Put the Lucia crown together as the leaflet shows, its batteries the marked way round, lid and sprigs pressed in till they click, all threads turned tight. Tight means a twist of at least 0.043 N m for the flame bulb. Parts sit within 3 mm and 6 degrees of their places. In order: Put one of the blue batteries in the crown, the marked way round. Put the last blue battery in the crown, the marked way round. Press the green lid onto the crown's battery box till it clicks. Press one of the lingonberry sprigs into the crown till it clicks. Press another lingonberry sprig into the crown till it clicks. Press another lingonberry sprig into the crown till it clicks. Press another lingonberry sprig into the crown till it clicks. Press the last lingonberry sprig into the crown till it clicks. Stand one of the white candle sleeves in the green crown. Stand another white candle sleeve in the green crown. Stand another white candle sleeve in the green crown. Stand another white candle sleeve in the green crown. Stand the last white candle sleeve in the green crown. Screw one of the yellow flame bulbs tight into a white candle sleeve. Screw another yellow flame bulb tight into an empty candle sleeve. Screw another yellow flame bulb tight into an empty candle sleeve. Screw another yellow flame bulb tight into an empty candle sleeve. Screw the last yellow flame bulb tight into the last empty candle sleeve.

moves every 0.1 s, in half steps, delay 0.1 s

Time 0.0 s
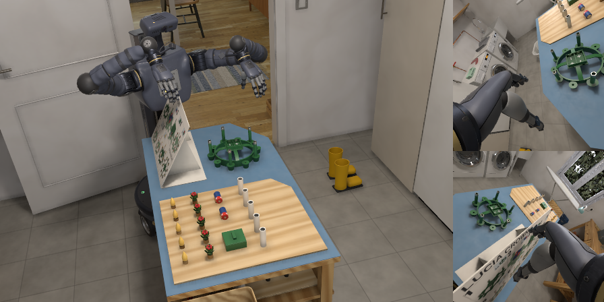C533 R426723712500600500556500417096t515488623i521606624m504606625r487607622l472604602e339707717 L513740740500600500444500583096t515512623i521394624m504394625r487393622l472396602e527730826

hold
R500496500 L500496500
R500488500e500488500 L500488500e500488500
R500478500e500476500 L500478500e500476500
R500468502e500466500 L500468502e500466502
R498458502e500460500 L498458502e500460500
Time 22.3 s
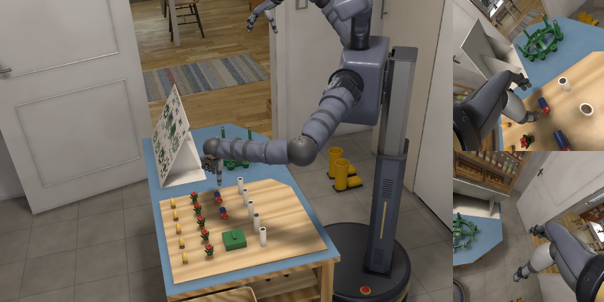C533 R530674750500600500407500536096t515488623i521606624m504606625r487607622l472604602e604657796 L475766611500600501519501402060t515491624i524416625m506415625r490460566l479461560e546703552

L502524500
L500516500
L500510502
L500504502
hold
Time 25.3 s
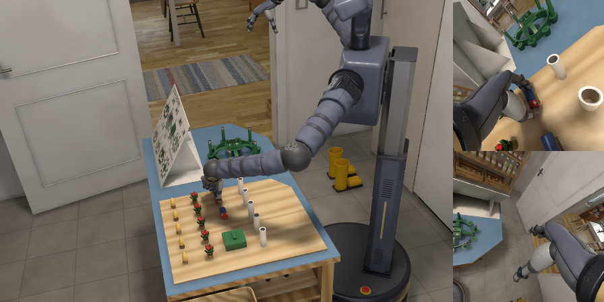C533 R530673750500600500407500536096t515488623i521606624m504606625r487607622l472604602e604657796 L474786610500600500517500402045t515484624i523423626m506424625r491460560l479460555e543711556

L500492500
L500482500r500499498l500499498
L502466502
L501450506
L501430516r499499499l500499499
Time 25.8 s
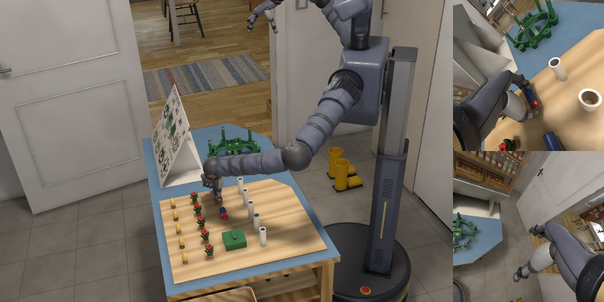C533 R530674750500600500407500536096t515488623i521606624m504606625r487607622l472604602e604657796 L474781610500600500517500402044t515483624i523424625m506425625r490459557l478459552e544709555

L505418532
L511414561
L515418587500502500500r500499499
L519432604
L519448615e460508533
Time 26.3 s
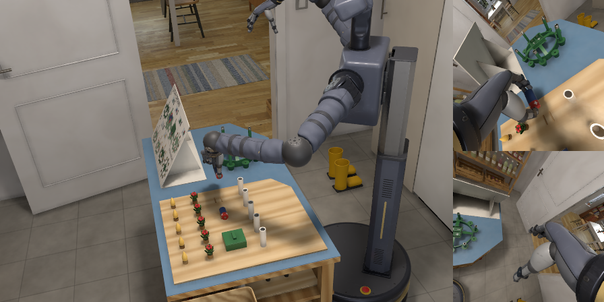C533 R530673750500600500407500536096t515488623i521606624m504606625r487607622l472604602e604657796 L476762623500600500517500401044t515483624i523424625m506425625r490458556l478458551e542706555

L520464622e452510543
L523474624e448516552
L523484626502502500500e446520561
L521492626
L521500626
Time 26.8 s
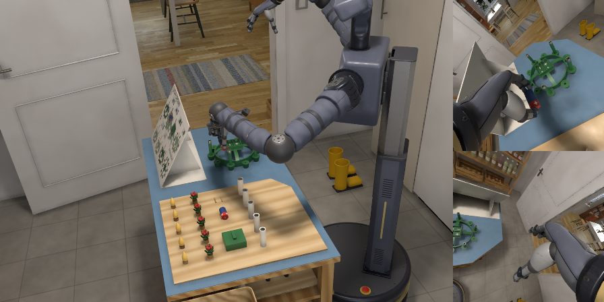C533 R530674750500600500407500536096t515488623i521606624m504606625r487607622l472604602e604657796 L483752659500600500515500401044t515483624i523424625m506425625r490458556l478458551e526711572

L522512622
L519522604500502500500
L516530583
L509534551
L506536525
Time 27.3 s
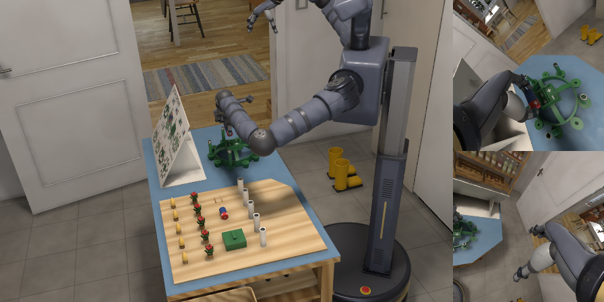C533 R530674750500600500407500536096t515488623i521606624m504606625r487607622l472604602e604657796 L487756686501600499514499401044t515483624i523424625m506425625r490458556l478458551e518716589

L502528510
L500522502
L500516500
L502510500
L500504500
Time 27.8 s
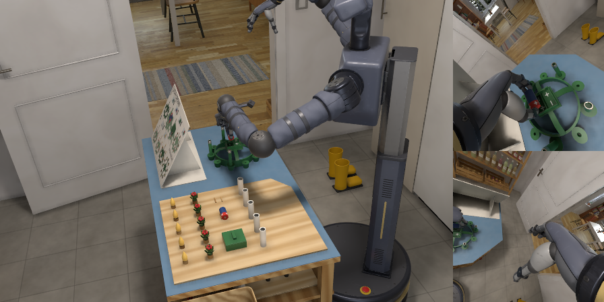C533 R530674750500600500407500536096t515488623i521606624m504606625r487607622l472604602e604657796 L488764689500600500515500401044t515483624i523424625m506425625r490458556l478458551e518720592

hold
hold
hold
L498516498500498502500
L493532497
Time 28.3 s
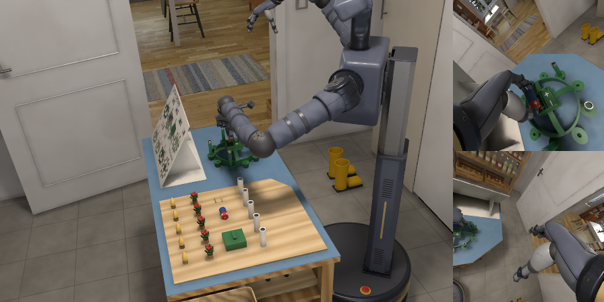C533 R530674750500600500407500536096t515488623i521606624m504606625r487607622l472604602e604657796 L487765689500600500515500401044t515483624i523424625m506425625r490458556l478458551e518721592

L495528497e502504500
L498516498
L498510500
L502510500
L502510500
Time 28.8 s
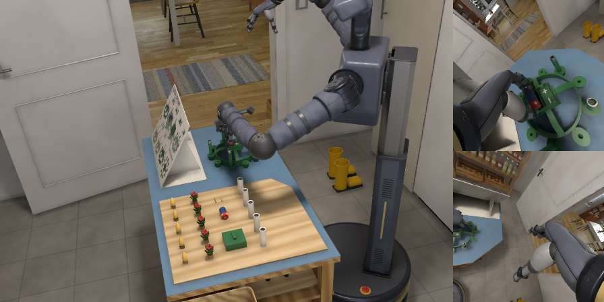C533 R530674750500600500407500536096t515488623i521606624m504606625r487607622l472604602e604657796 L487771689500600500515500401044t515483624i523424625m506425625r490458556l478458551e519722592

L500510500
L500506500
hold
hold
L500498502
L499500504
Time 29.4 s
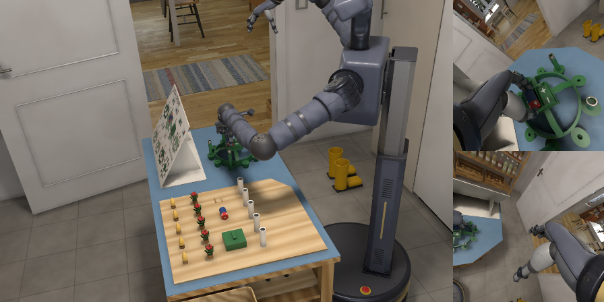C533 R530674750500600500407500536096t515488623i521606624m504606625r487607622l472604602e604657796 L487772689500600500515500401044t515483624i523424625m506425625r490458556l478458551e519722592

L499502504
L500502502
L500502502
L500504500t500486498i500506499m500505499r500499500
Lt500495500i500502500m500502500r500499500
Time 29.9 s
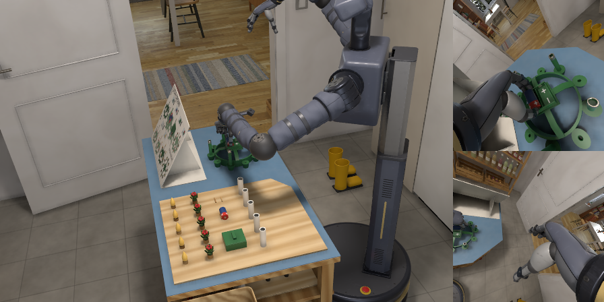C533 R530673750500600500407500536096t515488623i521606624m504606625r487607622l472604602e604657796 L486773690499600500515500401044t515483625i523424625m506425625r490458556l478458551e519723592

Lt500501500i500499500m500499500r500501500
Lt500502500i500498500m500497500r500501500
Lt500502500i500496500m500496500
Lt500503500i500495500m500494501
Lm500492501r500500503l501502502
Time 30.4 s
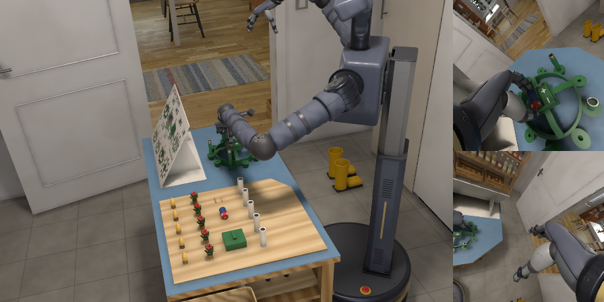C533 R530673750500600500407500536096t515488623i521606624m504606625r487607622l472604602e604657796 L486773690499600500515501401050t515487625i524420625m506424624r490458556l478458551e519723592

Lm500492501r500501504l500501503
Lm500496500r500501507l500501504
Lm500501500l500501503
Lr500501504l501503504
Lt500499500r500500502l501502503
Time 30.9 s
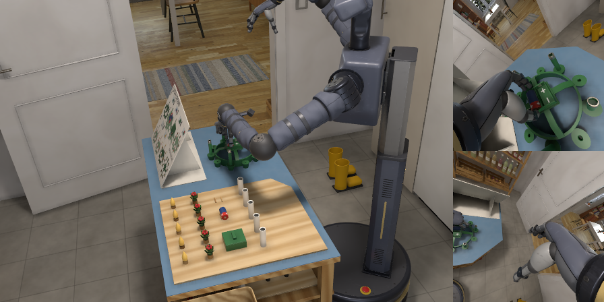C533 R530674750500600500407500536096t515488623i521606624m504606625r487607622l472604602e604657796 L486773690500600500515500401056t515489625i524418625m506417625r490459563l478460556e519723592

Lr500500502
Lr500500502l500500501
Ll500500501
L500496500
L502480500l500499501
L502462500
L500454500
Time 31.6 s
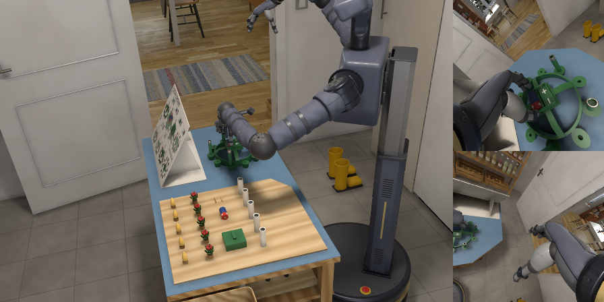C533 R530674750500600500407500536096t515488623i521606624m504606625r487607622l472604602e604657796 L487769690500600500515500401055t515488625i524418625m506418625r490460566l478461559e519721592

L500458500
L500474500
hold
hold
L500500500
Le493476497
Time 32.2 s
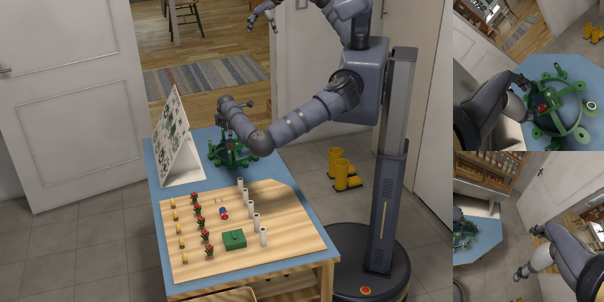C533 R530674750500600500407500536096t515488623i521606624m504606625r487607622l472604602e604657796 L487763690500600500515500401055t515488625i524418625m506418625r490460566l478461559e518719592

Le489454494
Le487448497
Le489450496
Le490452500
Le492452500
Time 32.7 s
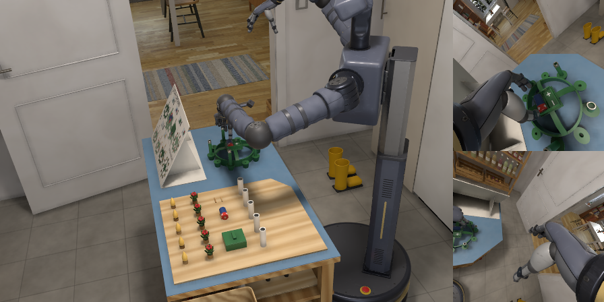C533 R530674750500600500407500536096t515488623i521606624m504606625r487607622l472604602e604657796 L487763690500600500515500401055t515488625i524418625m506418625r490460566l478461559e515706591

Le491454506
Le493454506
Le493450508
hold
hold
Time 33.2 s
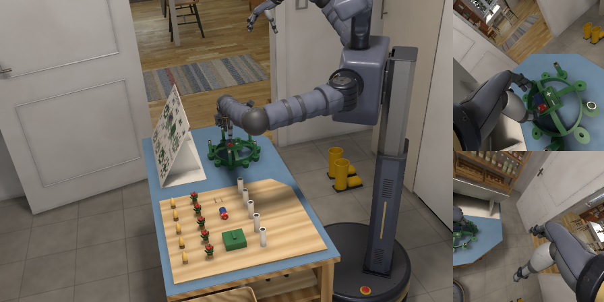C533 R530673750500600500407500536096t515488623i521606624m504606625r487607622l472604602e604657796 L487763690500600500515500401055t515488625i524418625m506418625r490460566l478461559e513696592

hold
L501492485500492500500t500503500i500497500m500497500e503484487
L499486467500482500500
L498484453500472500500i500498500
L497490441500464500500
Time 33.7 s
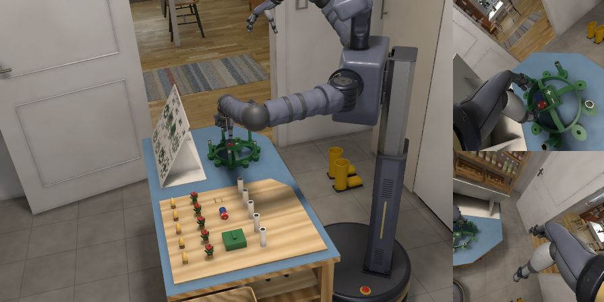C533 R530674750500600500407500536096t515488623i521606624m504606625r487607622l472604602e604657796 L486761685500600500524500403059t515490625i524416625m506416625r490460566l478461559e515691587

L495492431500454500500
L496494427500448500500
L497496429500442500500
L497496431500440500500
L496498435500440500500
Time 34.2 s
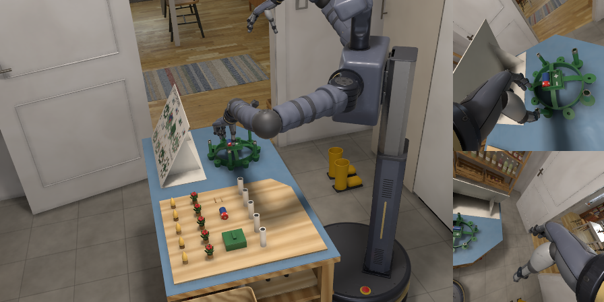C533 R530673750500600500407500536096t515488623i521606624m504606625r487607622l472604602e604657796 L485759666499600500566501425060t515491625i524416625m506416625r490460566l478461559e525692571

L497500437500440500500
L497498439500438498500e520500479
L497500441500438498500e513498483
L496500444500440500500e508502490
L496500444498440500500e503502495
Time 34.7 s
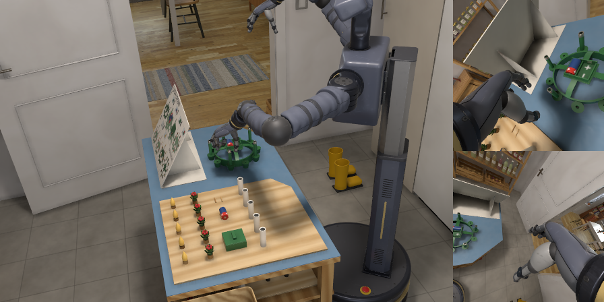C533 R530674750500600500407500536096t515488623i521606624m504606625r487607622l472604602e604657796 L484759649499600501596501473060t515491625i524416625m506416625r490460566l478461559e530693565

L498502443498440498500
L498502443500440498500
L498502445500438498500
L496502446500438500500
L496502446498440500500
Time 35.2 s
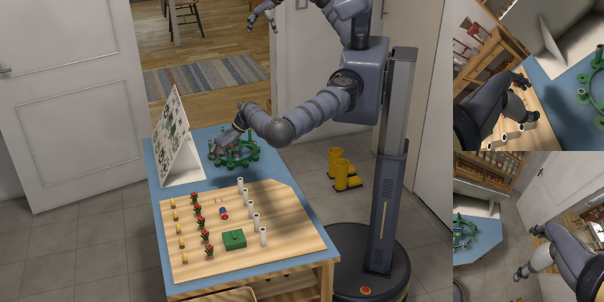C533 R530673750500600500407500536096t515488623i521606624m504606625r487607622l472604602e604657796 L483759634499600501596500529060t515491625i524416625m506416625r490460566l478461559e530694565

L498504443498440498500e495496503
L498504443500440498500
L496504442500440498500
L497506439500440498500
L497506439500440500500
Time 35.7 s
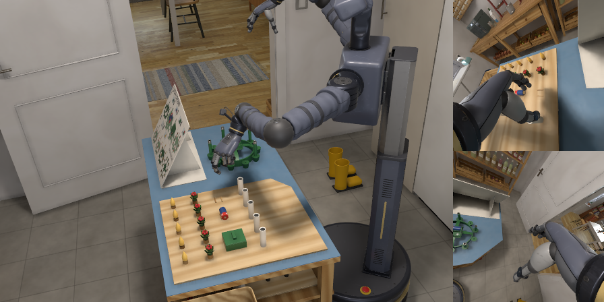C533 R530674750500600500407500536096t515488623i521606624m504606625r487607622l472604602e604657796 L482760618500600500565500576060t515491625i524416625m506416625r490460566l478461559e530694565

L497506437500440500500
L496508433500440498500
L496508427500440500500
L496512425498442500500e507496492
L497516429498448498500e509500492
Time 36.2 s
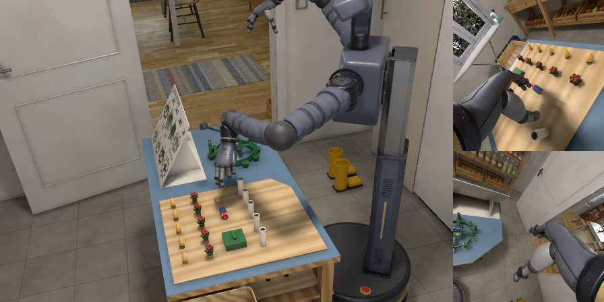C533 R530674750500600500407500536096t515488623i521606624m504606625r487607622l472604602e604657796 L481762599499600501513500599060t515491625i524416625m506416625r490460566l478461559e532695563

L497518437500458500500e509504492
L498524453500468500500
L498526470500478500500
L499524484500488500500
L499520496
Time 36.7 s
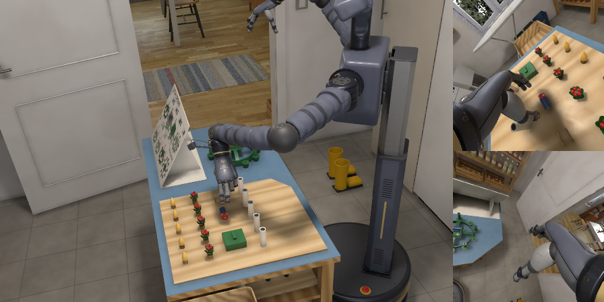C533 R530673750500600500407500536096t515488623i521606624m504606625r487607622l472604602e604657796 L481768587500600500482500598060t515491625i524416625m506416625r490460566l478461559e533697562

L500516502
L500510500
hold
L500502500
hold
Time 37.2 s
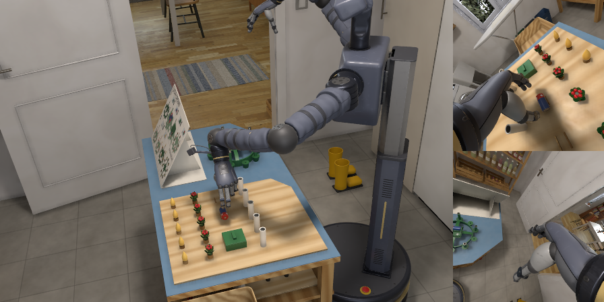C533 R530673750500600500407500536096t515488623i521606624m504606625r487607622l472604602e604657796 L480771586500600500480500598060t515491625i524416625m506416625r490460566l478461559e533698562

hold
L500514500
L498528498
L496540499
L497546497498498500500
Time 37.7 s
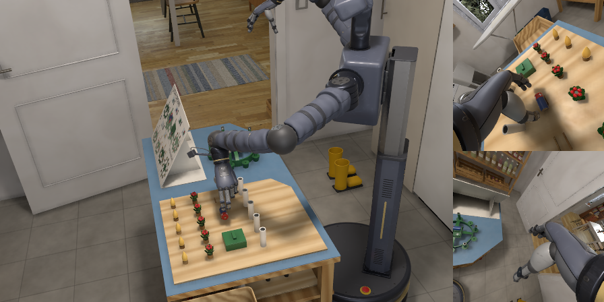C533 R530673750500600500407500536096t515488623i521606624m504606625r487607622l472604602e604657796 L480776586500600500480500598060t515491625i524416625m506416625r490460566l478461559e532699564

L498546498
L498542500500500500500t500497500i500503500m500503500
L500526500t500496500r500500499
L500512500t500498500i500502500m500502500r499500500
L502504500t500495499i500503500m500503499r500500499
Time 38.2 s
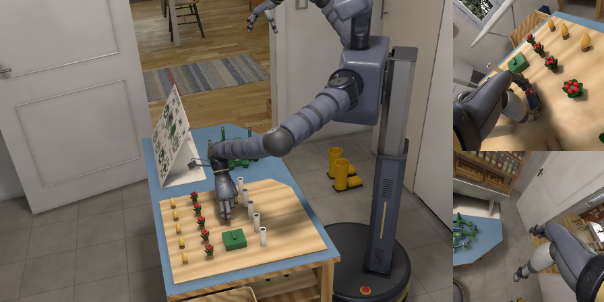C533 R530674750500600500407500536096t515488623i521606624m504606625r487607622l472604602e604657796 L479786586500600500479500598055t515488625i524418625m506418625r490460566l478461559e530703566

Lt500500499i501500500m501500500r500500501
Lt500501500i500499500m500499500
Lt500497500i500504500m500504500
Lt500495500
Lt500495500i500505500m500505500
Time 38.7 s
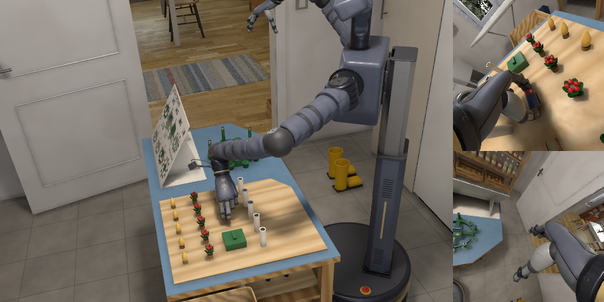C533 R530674750500600500407500536096t515488623i521606624m504606625r487607622l472604602e604657796 L480786586500600500479500598048t515485624i524422625m506422625r490460567l478461560e530703566

Lt500496500i500505500m500505500
Lt499500500i500501500m500500501
Lt500493499i500503499m500502499r500500499l501500499
Lt501486498i499505499m500505498r500500497l501500497
Lt502482497i499508499m500508498
Lr500500497
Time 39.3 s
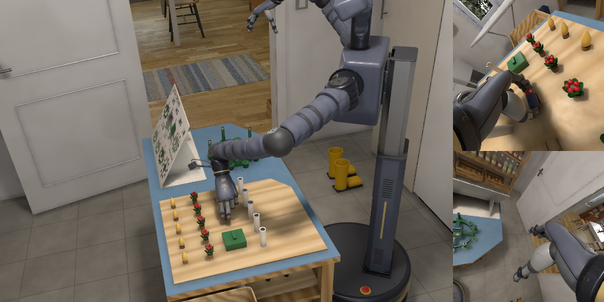C533 R530674750500600500407500536096t515488623i521606624m504606625r487607622l472604602e604657796 L480786586500600500479500598044t515483624i524424625m506423625r490460565l479461558e530703566

Lt501483497i499510499m500509498r500500497l500500498
Lr500500497l500500498
Lr500500497l501499498
Lr500500497l501499498
hold
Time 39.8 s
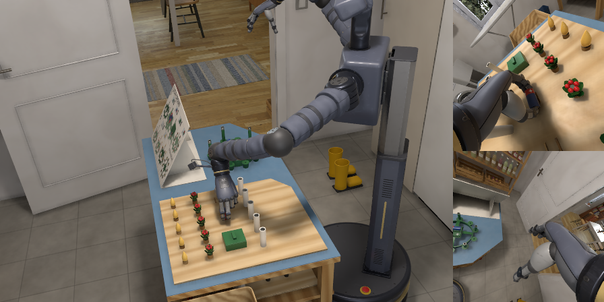C533 R530673750500600500407500536096t515488623i521606624m504606625r487607622l472604602e604657796 L480786586500600500479500598043t515482624i524424625m507424625r490460560l479460555e530703566

L500492500m499508498r500499497l500500498
L500482500
L501466504500508500500
L502452510500516500500t502482497r499499499l500499499
L503442524500528500500e511476485
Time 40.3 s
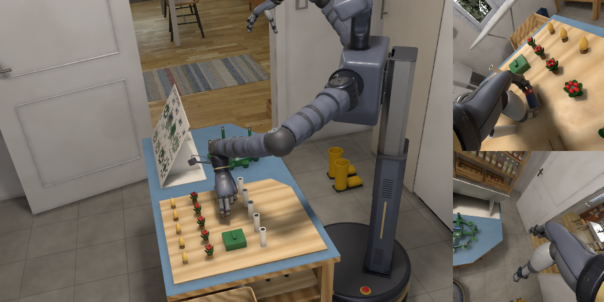C533 R530674750500600500407500536096t515488623i521606624m504606625r487607622l472604602e604657796 L480780587500600500485500599043t515482624i524424625m506424625r490459557l479460552e532701564

L507440541500540500500e510474488
L508446558500550500500r500499499l500499499
L509456568500556500500
L509466572500560500500
L511474569500560500500
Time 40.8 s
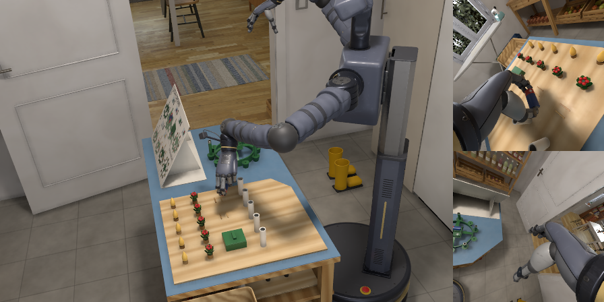C533 R530674750500600500407500536096t515488623i521606624m504606625r487607622l472604602e604657796 L482766602499600500532500595043t515482624i523424625m506424625r490458556l478458551e533696562

L510478567500560500500
L510482565500560498500
L510486563500560498500e498492500
L509488561500560500500e498486500
L509488561502560500500e503492497
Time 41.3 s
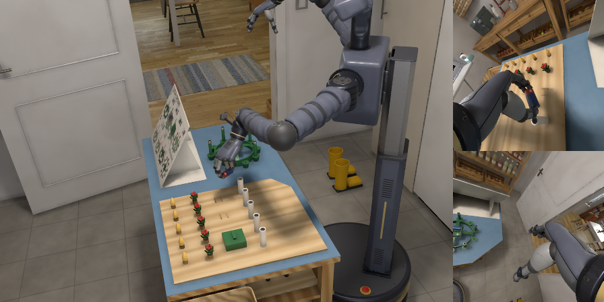C533 R530674750500600500407500536096t515488623i521606624m504606625r487607622l472604602e604657796 L485762620500600499578501562043t515482624i523424625m506424625r490458556l478458551e533694562

L509488559502560500500e503496497
L508492558500560500500
L508492558500560500500
L509492559502560500500
L509494559502558500500
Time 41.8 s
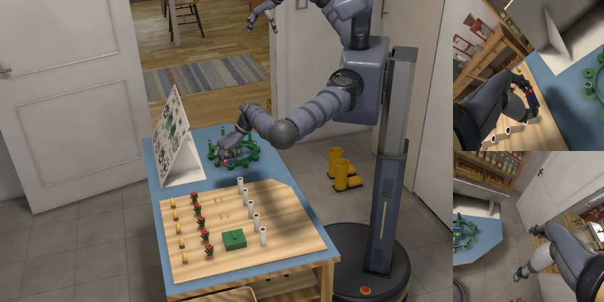C533 R530673750500600500407500536096t515488623i521606624m504606625r487607622l472604602e604657796 L487759636500600499600500510043t515482624i523424625m506424625r490458556l478458551e533694562

L509494559502558500500
L509494559502560500500
L509496559502560500500e490492508
L507496562500560500500e485490514
Re500498498 L508496564500560500500t500483497r500499500e480490521
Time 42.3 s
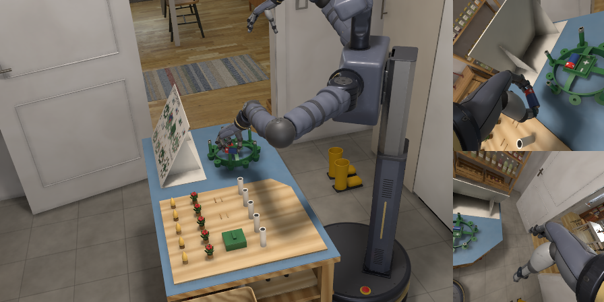C533 R530673750500600500407500536096t515488623i521606624m504606625r487607622l472604602e604657796 L489758653500600499589500455043t515482624i523424625m506424625r490458556l478458551e530692565

L510498565502560500500e479492525
L511498569502560500500e474492530
L511500571502560500500e468492542
L511500578500560500500e462490551
L510502582500558500500e460492560
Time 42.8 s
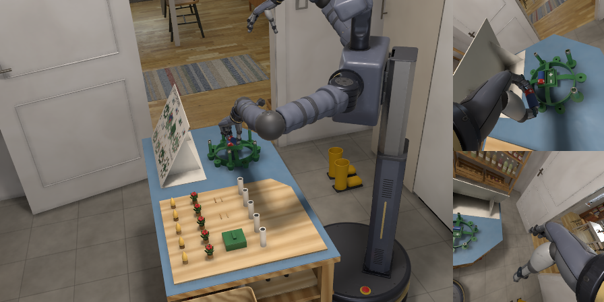C533 R530673750500600500407500536096t515488623i521606624m504606625r487607622l472604602e604657796 L492758672500600499550500414043t514482624i523424625m506424625r490457556l478458551e522690575

L511506578500552500500e461496566
L511508569500542500500e468502560
L508512556502532500500e475508553
L507516540502522500500
L502516520
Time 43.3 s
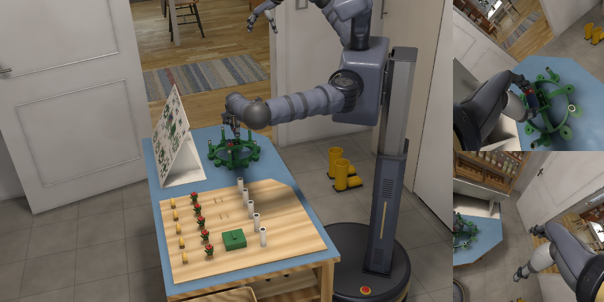C533 R530673750500600500407500536096t515488623i521606624m504606625r487607622l472604602e604657796 L494761689500600500517500401043t514482624i523424625m506424625r490457556l478458551e514691591

L501520504500504500500
L500514498
L502510500t502483497
L502506500
hold
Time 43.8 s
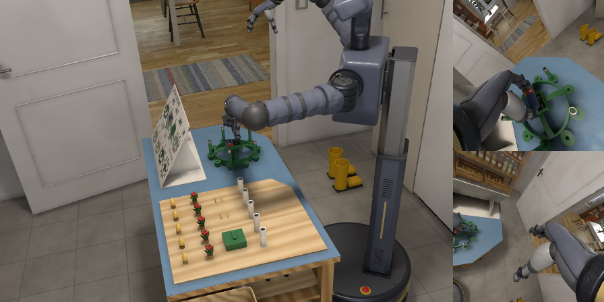C533 R530674750500600500407500536096t515488623i521606624m504606625r487607622l472604602e604657796 L495765690500600500515500401043t515482624i523424625m506424625r490457556l478458551e513693592

hold
L498514502
L497530503502498502500
L498528502
L500516500500500500500
